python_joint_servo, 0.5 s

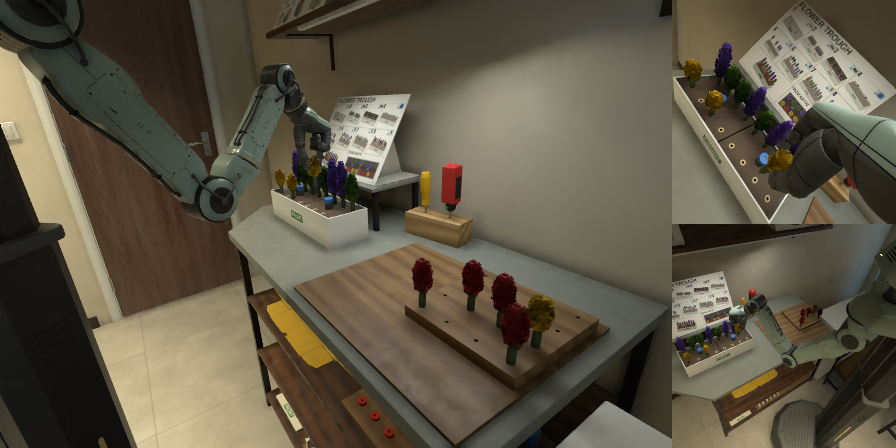R joints 24 27 113 1 -103 -2, 629 -213 249, -1 0 -100, 93 -36 0, 22, tips 19 27 149, 20 82 150, 8 54 76, -13 51 68. Torso joints 693. Base. Camera -368 -574 446, 89 27 -35, 27 -96 -8
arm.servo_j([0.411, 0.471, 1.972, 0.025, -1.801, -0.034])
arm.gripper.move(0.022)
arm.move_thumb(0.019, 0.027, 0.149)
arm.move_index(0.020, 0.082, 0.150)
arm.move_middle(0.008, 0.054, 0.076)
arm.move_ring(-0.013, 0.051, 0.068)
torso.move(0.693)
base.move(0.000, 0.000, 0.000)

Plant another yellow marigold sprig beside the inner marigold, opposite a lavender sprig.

arm.servo_j([0.179, 0.561, 1.717, -0.127, -1.640, 0.160])
arm.gripper.move(0.007)
arm.move_thumb(0.020, 0.039, 0.146)
arm.move_index(0.021, 0.070, 0.147)
arm.move_middle(0.008, 0.053, 0.077)
arm.move_ring(-0.013, 0.050, 0.068)
